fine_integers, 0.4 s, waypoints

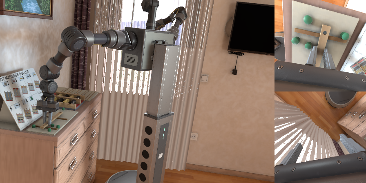R 344 -451 347, 0 0 -100, 0 100 0, 110. L 168 701 29, 0 0 -100, 83 55 0, 19. Base. Camera -1060 1475 601, 60 -76 -24, -76 -64 11
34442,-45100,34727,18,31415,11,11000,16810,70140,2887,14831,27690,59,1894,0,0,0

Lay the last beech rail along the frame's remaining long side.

34451,-45062,34713,18,31414,11,11000,17450,69372,7887,14706,27747,118,0,-31,2,11
